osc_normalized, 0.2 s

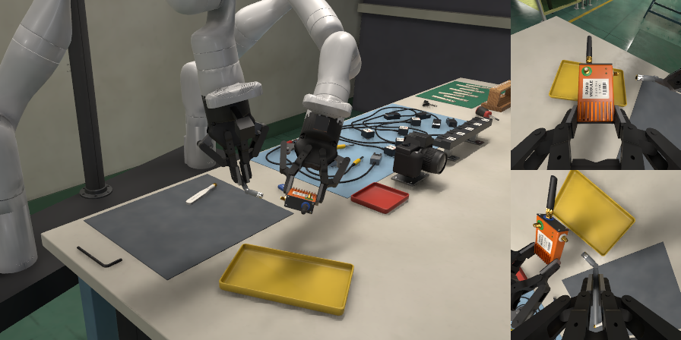R 530 -157 163, 18 9 -98, -59 -79 -18, 7. L 619 -73 116, 14 -73 -67, -93 -32 16, 49. Camera 973 -827 520, -48 78 -41, 85 53 2

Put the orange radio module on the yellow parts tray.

[0.094, -0.026, 0.011, 0.086, 0.016, 0.097, 1.00, -0.004, -0.002, 0.000, 0.004, -0.001, 0.001, 0.07]
